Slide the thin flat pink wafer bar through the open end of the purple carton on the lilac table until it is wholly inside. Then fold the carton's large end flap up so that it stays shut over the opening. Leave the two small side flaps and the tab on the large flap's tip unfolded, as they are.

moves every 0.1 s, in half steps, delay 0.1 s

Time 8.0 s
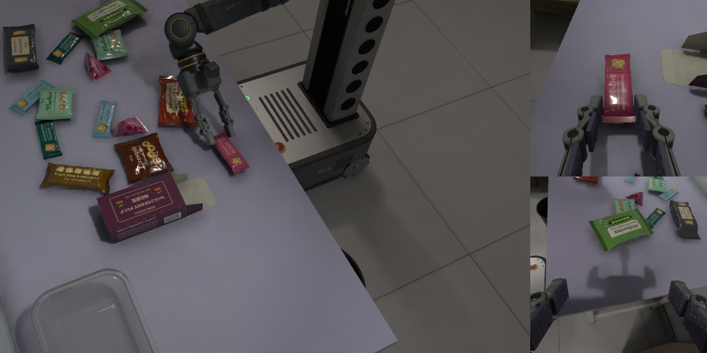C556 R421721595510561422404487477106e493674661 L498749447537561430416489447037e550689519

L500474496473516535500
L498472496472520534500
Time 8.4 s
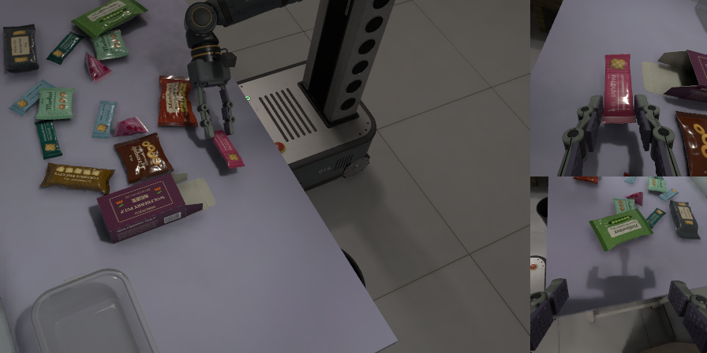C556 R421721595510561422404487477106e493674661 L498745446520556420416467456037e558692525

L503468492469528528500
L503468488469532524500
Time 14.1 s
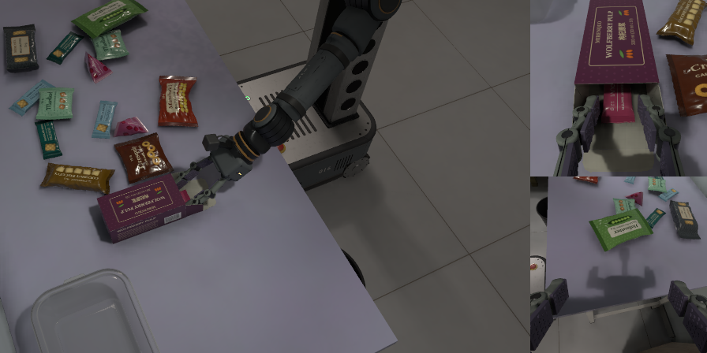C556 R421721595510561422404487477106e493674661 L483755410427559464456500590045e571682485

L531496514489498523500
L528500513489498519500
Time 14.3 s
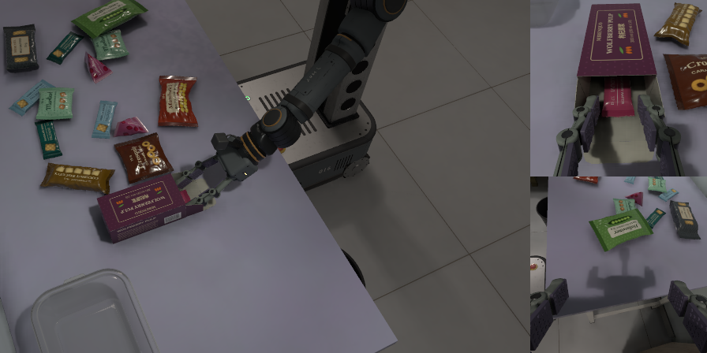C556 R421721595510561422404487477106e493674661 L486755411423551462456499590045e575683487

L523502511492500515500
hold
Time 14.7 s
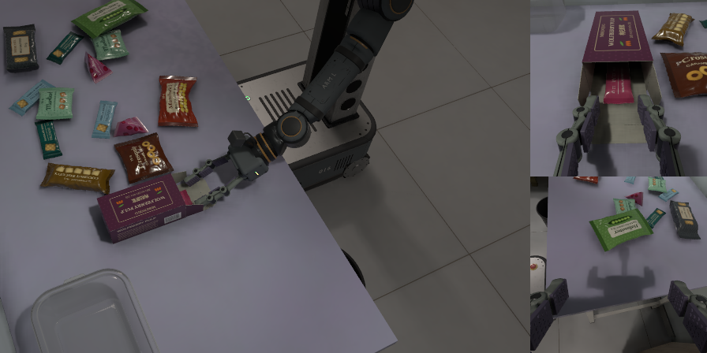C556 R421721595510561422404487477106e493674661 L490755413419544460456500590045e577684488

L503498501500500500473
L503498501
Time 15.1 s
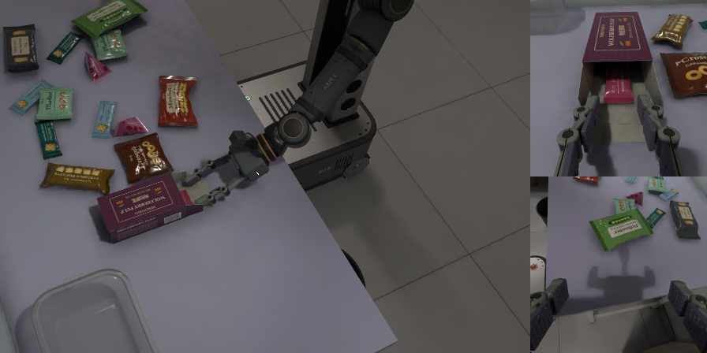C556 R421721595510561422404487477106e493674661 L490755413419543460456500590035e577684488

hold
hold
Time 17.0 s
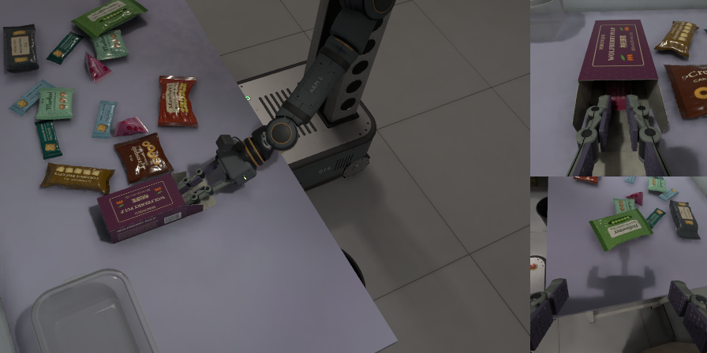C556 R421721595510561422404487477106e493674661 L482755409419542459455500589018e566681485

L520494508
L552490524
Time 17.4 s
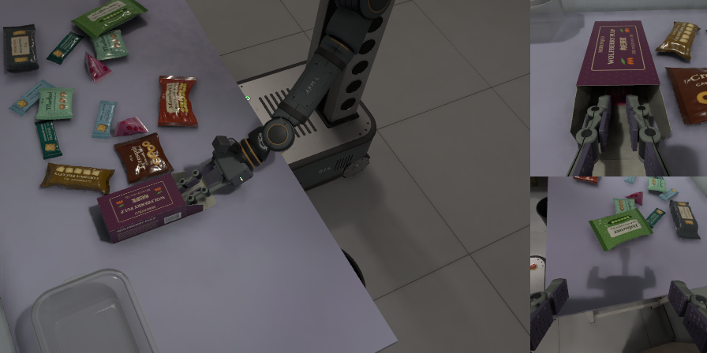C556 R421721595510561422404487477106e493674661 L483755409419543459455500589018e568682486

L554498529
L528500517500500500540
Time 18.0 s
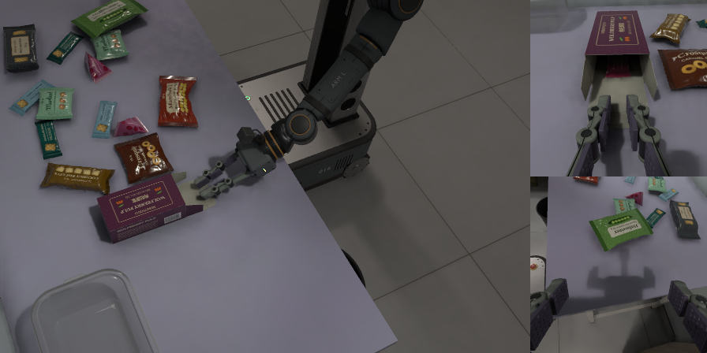C556 R421721595510561422404487477106e493674661 L493755415419542460455500589020e582685490

L503498501500500500540
L503498501500500500540
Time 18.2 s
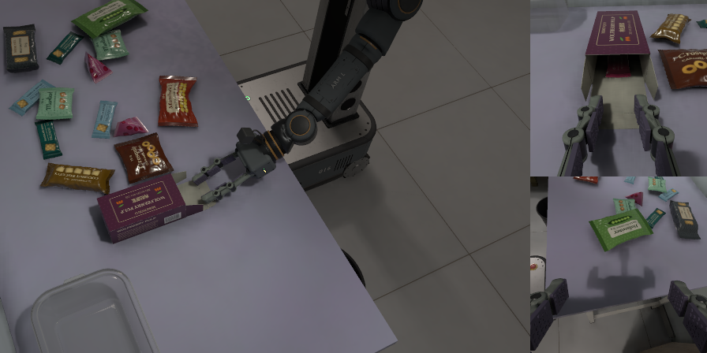C556 R421721595510561422404487477106e493674661 L493755415419542460455500589043e582685490

L500498500500500500528
hold
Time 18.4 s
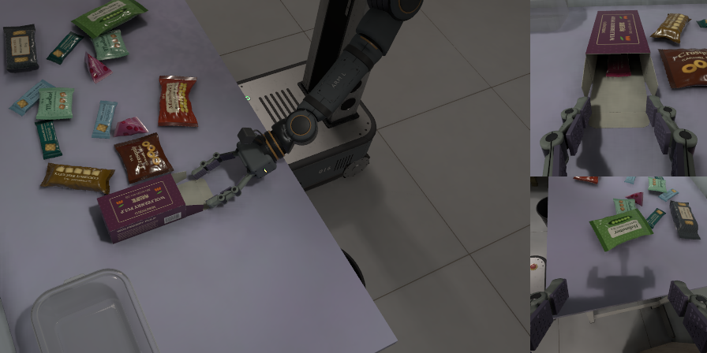C556 R421721595510561422404487477106e493674661 L493755415419542460455500589071e582685490

hold
hold
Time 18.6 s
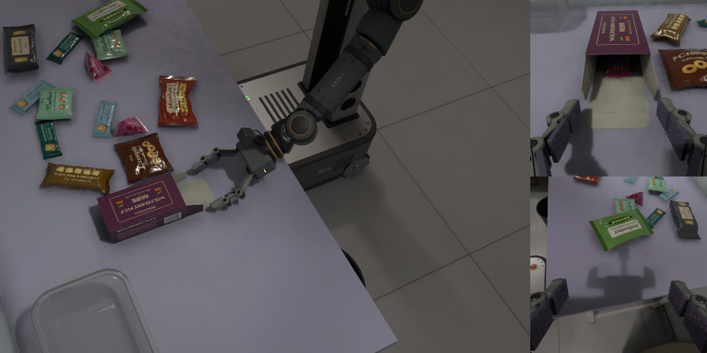C556 R421721595510561422404487477106e493674661 L493755415419542460455500589085e582685489

hold
L506504504
L509510505498500501487
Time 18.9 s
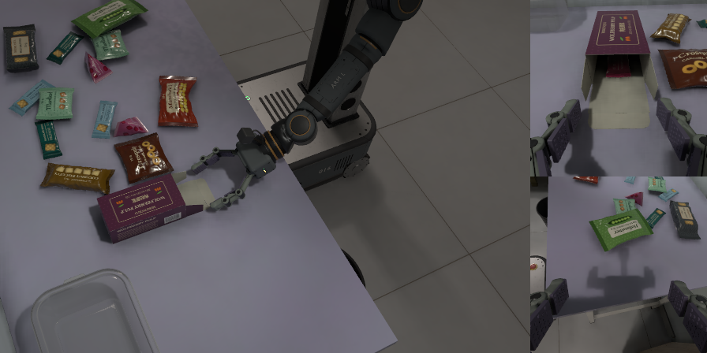C556 R421721595510561422404487477106e493674661 L493755415419542460455500589085e582685490

L509510505
hold
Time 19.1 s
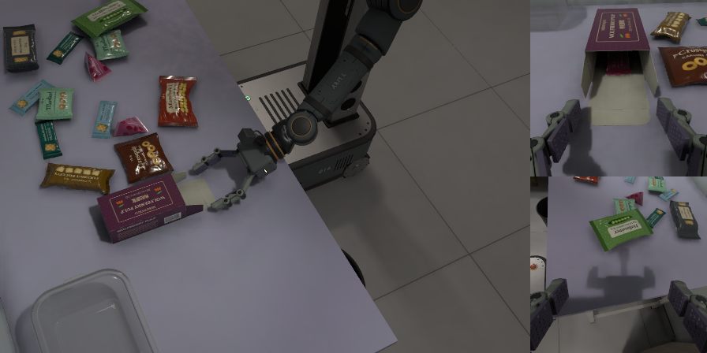C556 R421721595510561422404487477106e493674661 L494756415419542459455500589083e582685490

hold
L503500501
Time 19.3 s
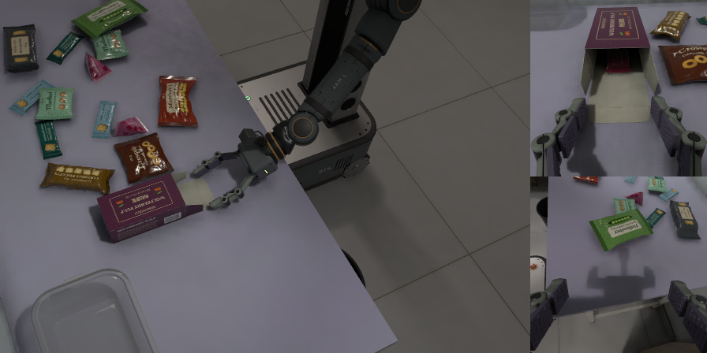C556 R421721595510561422404487477106e493674661 L494757415419542459455500590073e582685490

hold
L501500502502500499500
L501498502505502493500
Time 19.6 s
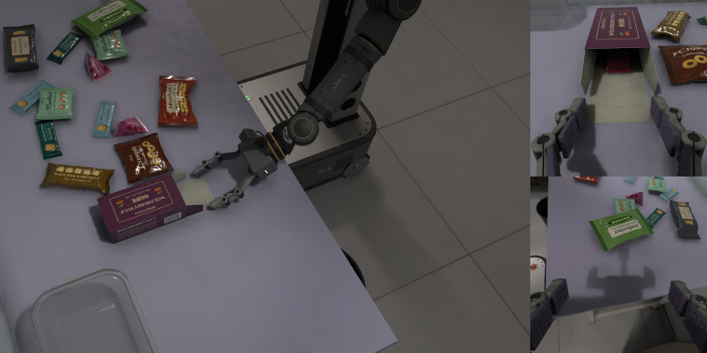C556 R421721595510561422404487477106e493674661 L494757415419542459455500590073e582685490

L499494503507500488500
L498490501509500482500
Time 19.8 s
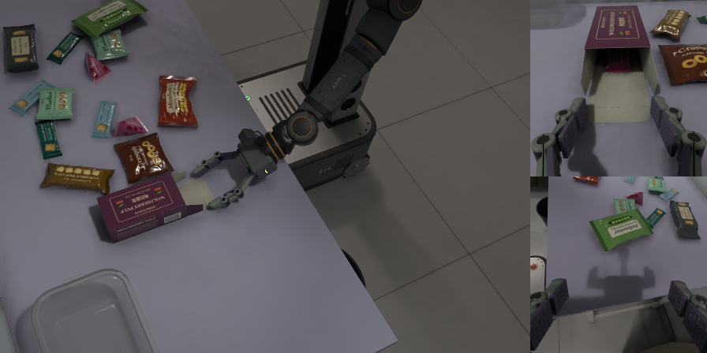C556 R421721595510561422404487477106e493674661 L494756415419544461456500590073e582685490

L499486498508500480500
L498482496508500480500
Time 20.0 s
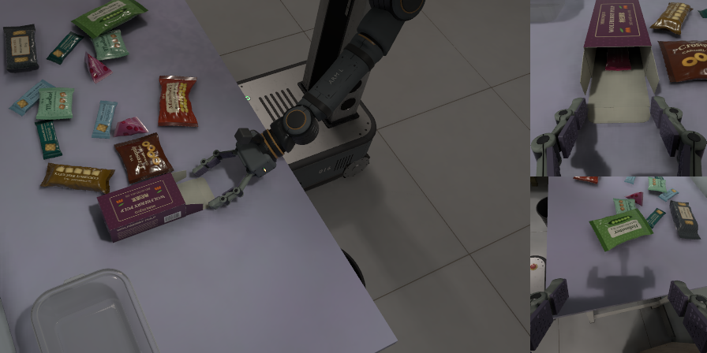C556 R421721595510561422404487477106e493674661 L494756416422549462456500590073e583684489

L498482496510500480500
L499484498510500480500
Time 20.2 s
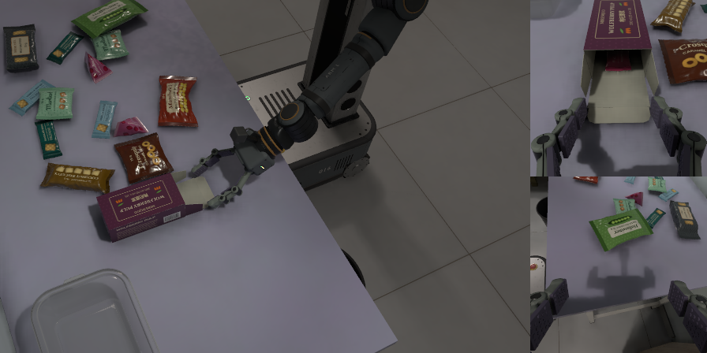C556 R421721595510561422404487477106e493674661 L493755415425555463456500590073e584684489

L497486499510500480500
L495484498511500477500
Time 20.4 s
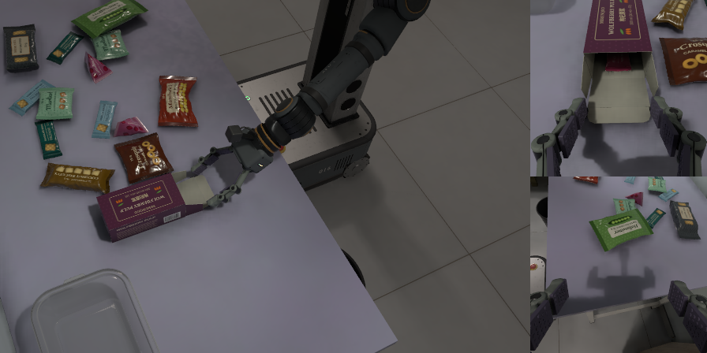C556 R421721595510561422404487477106e493674661 L493753415428560465456500590073e585683488

L494480496515500471500
L492478493517498465500
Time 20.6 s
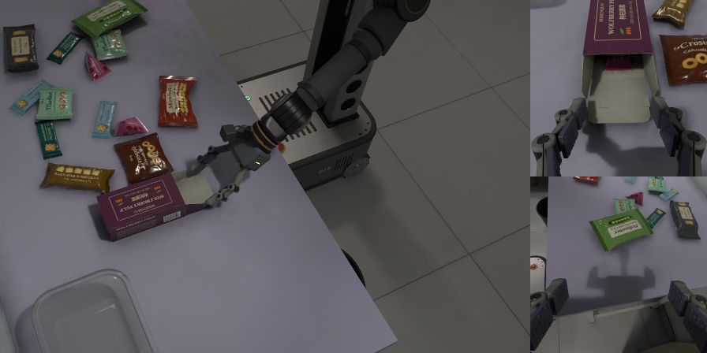C556 R421721595510561422404487477106e493674661 L492752415432566467456500590073e585683487

L492478493518498463500
L495484494513498472500
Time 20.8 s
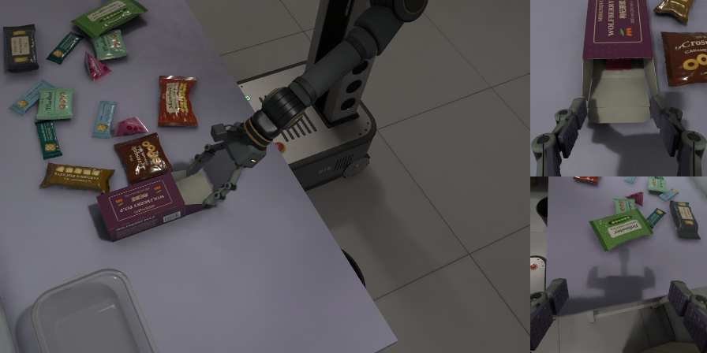C556 R421721595510561422404487477106e493674661 L492751414440574471456500590073e583682485

hold
hold
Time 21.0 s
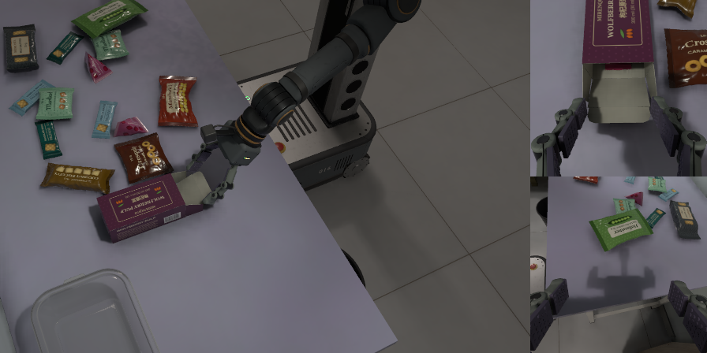C556 R421721595510561422404487477106e493674661 L491749414447581474455500589073e578680483

hold
hold
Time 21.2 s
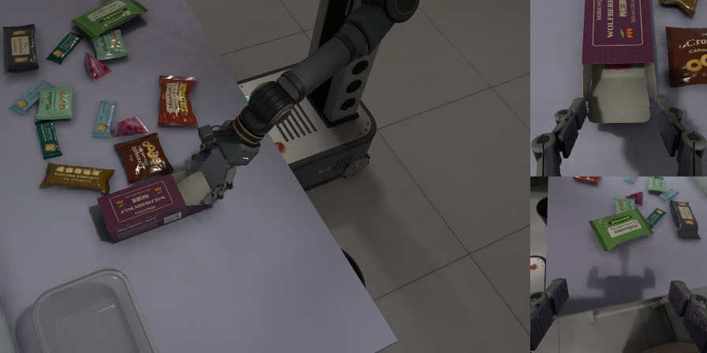C556 R421721595510561422404487477106e493674661 L491749414448581474455500589073e578680483

hold
L501498502500500500511
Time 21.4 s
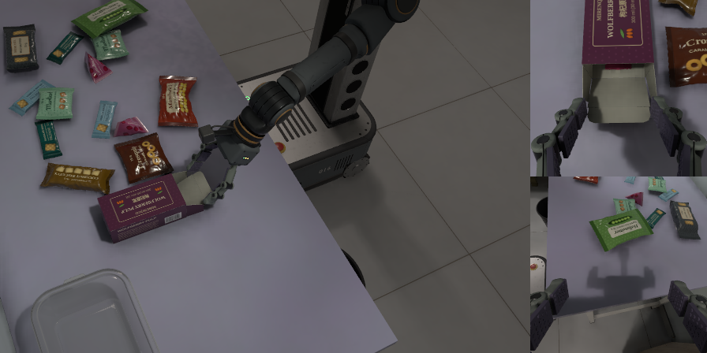C556 R421721595510561422404487477106e493674661 L491749414447581474455500589073e578680483

hold
hold
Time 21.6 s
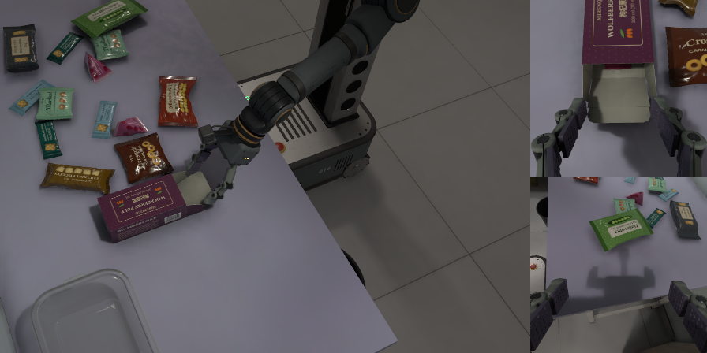C556 R421721595510561422404487477106e493674661 L491749414448581474455500589077e578680483

hold
hold
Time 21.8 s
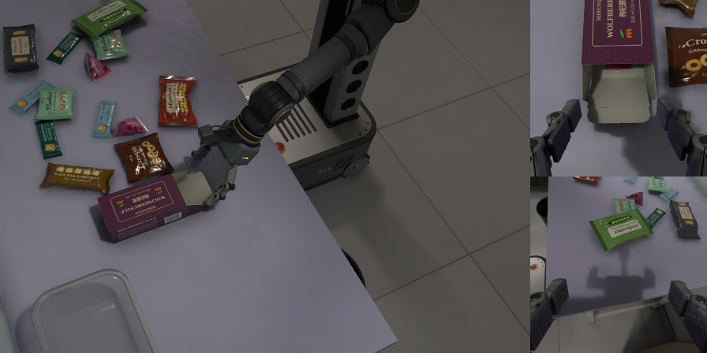C556 R421721595510561422404487477106e493674661 L491749414448581474455500589084e578680483

L511500504495500509500
L523504511491502522500
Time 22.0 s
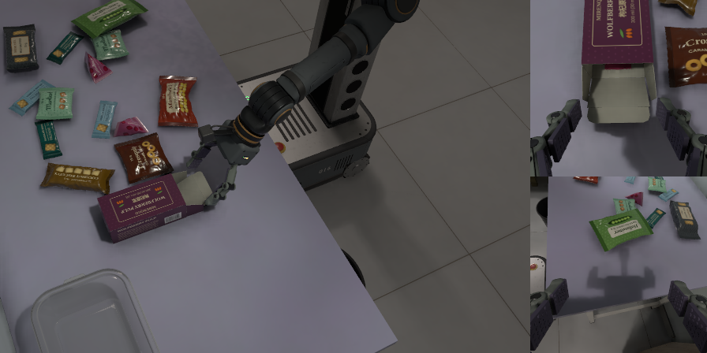C556 R421721595510561422404487477106e493674661 L491749414447581474455500589084e578680483

L535510518484502532500
L537512522481502538500
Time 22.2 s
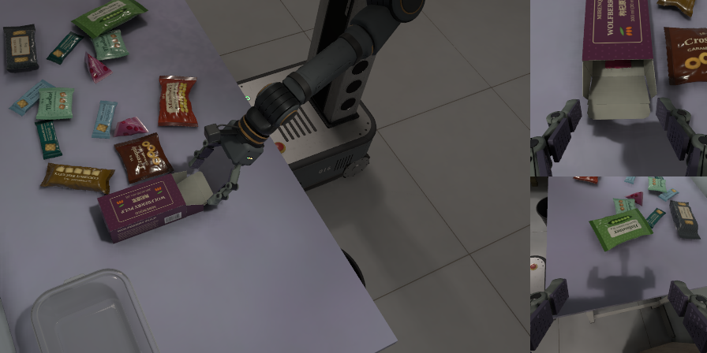C556 R421721595510561422404487477106e493674661 L494750415440575471456500590084e584681484

L535514518481500538500
L529514515483500535500
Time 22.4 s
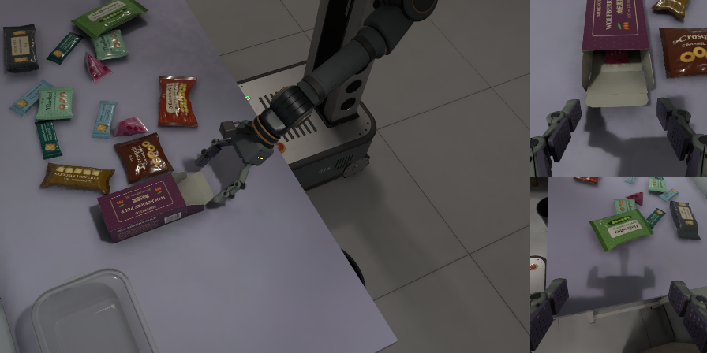C556 R421721595510561422404487477106e493674661 L496751417432566467457500590084e590682487

L524512508487498528500
L518508505492498520500
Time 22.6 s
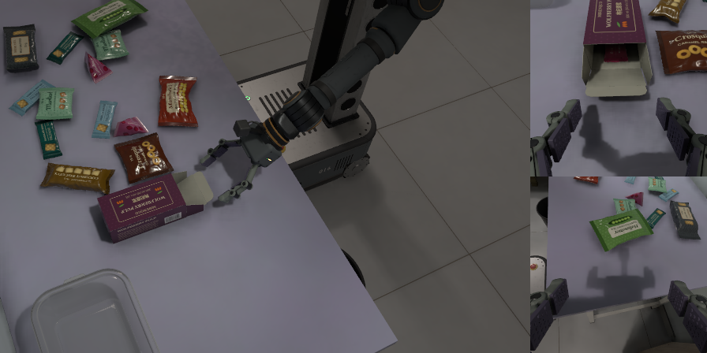C556 R421721595510561422404487477106e493674661 L498752418427559465457500590084e591682488

L511504504494500514500
L506504504493500512500
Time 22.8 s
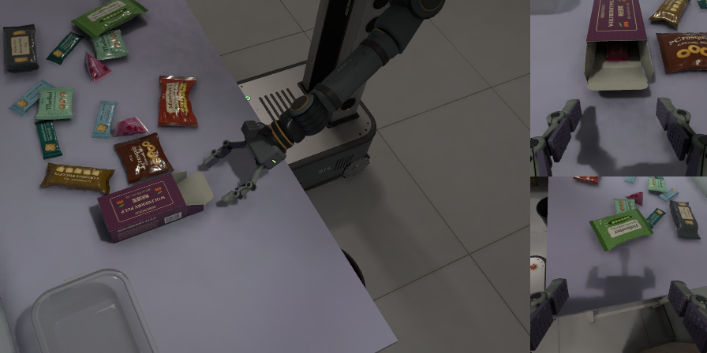C556 R421721595510561422404487477106e493674661 L499753418425554463456500590084e593683489

L504506505492500515500
L504506503493500517500
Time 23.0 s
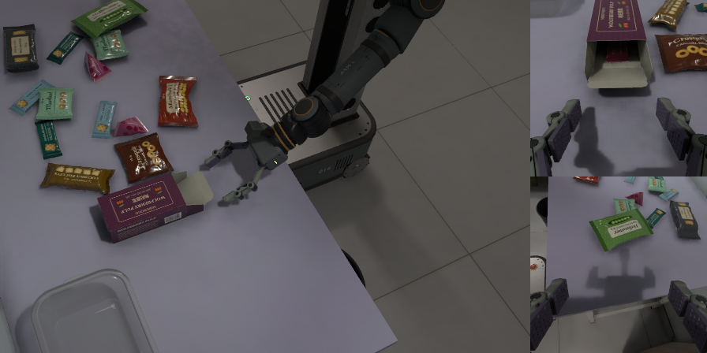C556 R421721595510561422404487477106e493674661 L500754418422550462456500590084e593683490

L504504500492500515500
L504500498493500512500
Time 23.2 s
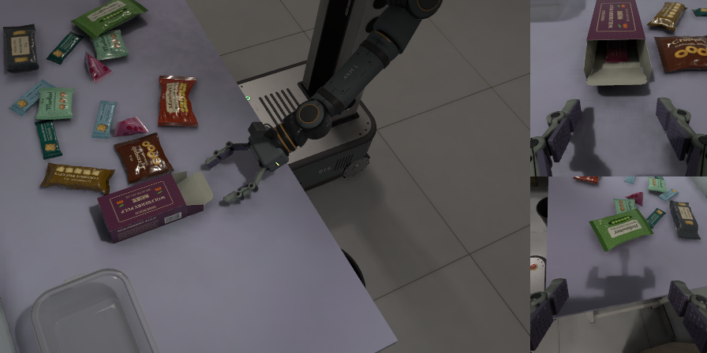C556 R421721595510561422404487477106e493674661 L500755418420546461456500590084e592684491

hold
hold
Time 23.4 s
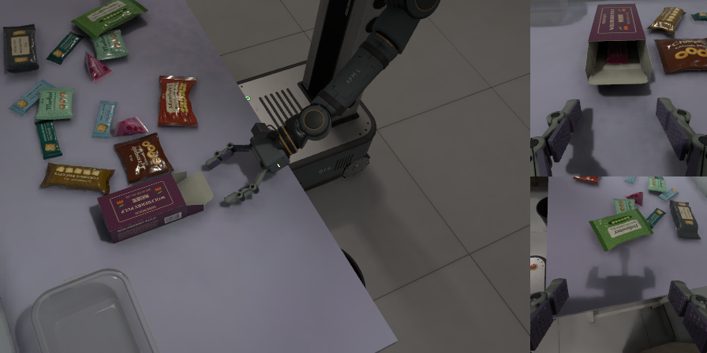C556 R421721595510561422404487477106e493674661 L500755418419543460456500590084e591684491

hold
L501498502498500501460
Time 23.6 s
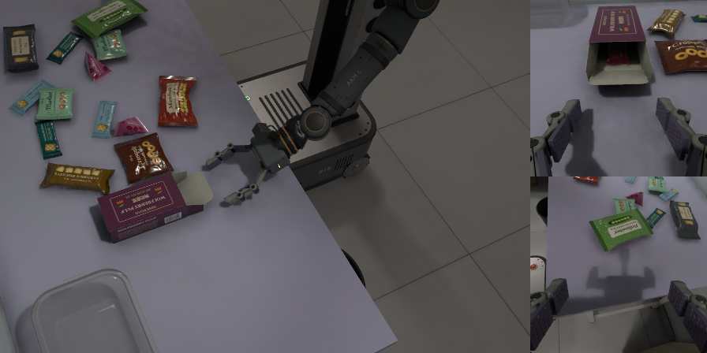C556 R421721595510561422404487477106e493674661 L500755418419542460456500590084e591684491

L500498500500500500460
L500498500500500500460
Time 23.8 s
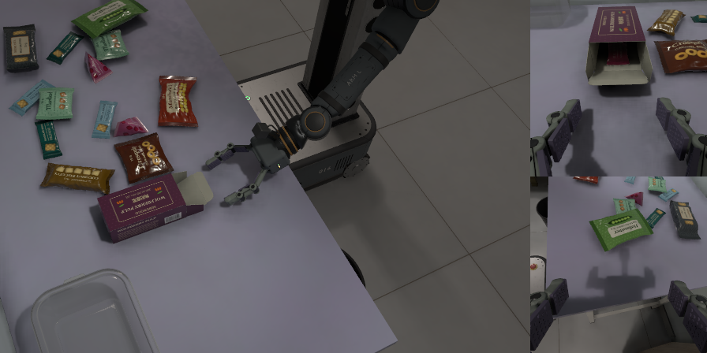C556 R421721595510561422404487477106e493674661 L500755418419542460456500590084e591684491

L502498499500500500460
L503498501500500500460
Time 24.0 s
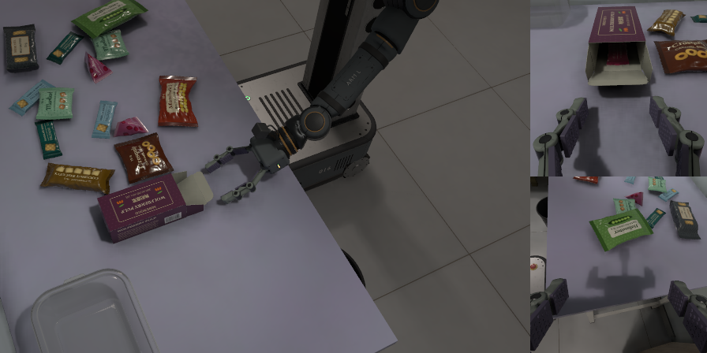C556 R421721595510561422404487477106e493674661 L500755418419542460456500590065e591684491

L503498501500500500466
hold
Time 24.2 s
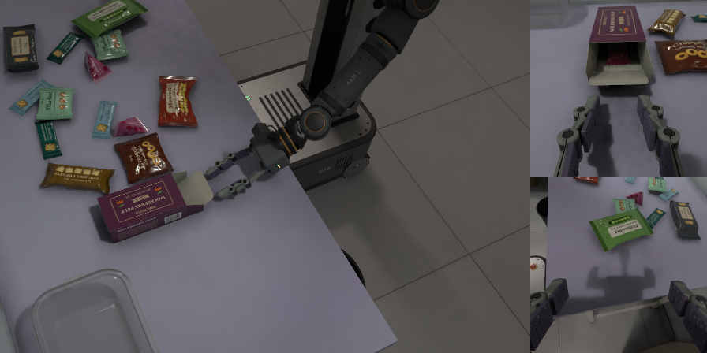C556 R421721595510561422404487477106e493674661 L500755418419542460456500590029e591684491

hold
hold
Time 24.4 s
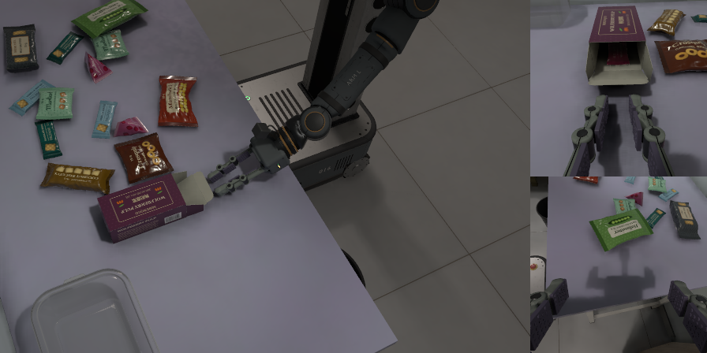C556 R421721595510561422404487477106e493674661 L500755418419542460456500590024e591684491

L489498496
L472498489
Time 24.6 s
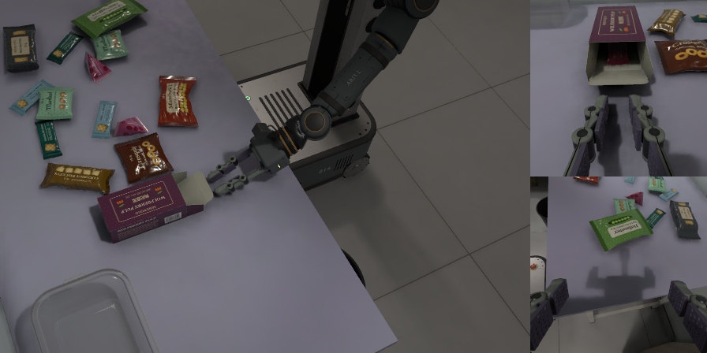C556 R421721595510561422404487477106e493674661 L500755418419542460456500590024e591684491

L464492484
L471482485
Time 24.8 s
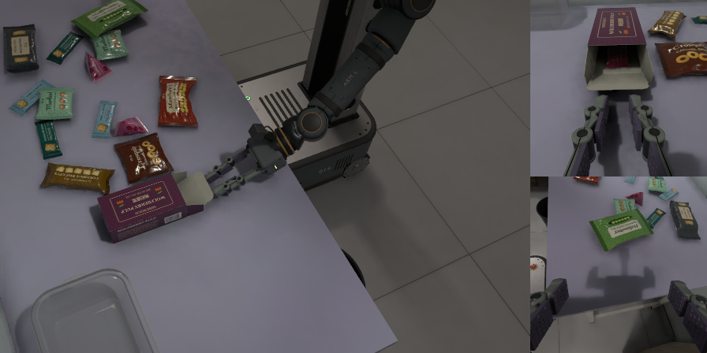C556 R421721595510561422404487477106e493674661 L497755417418542460456500590024e587685490

L479472488
L482468491
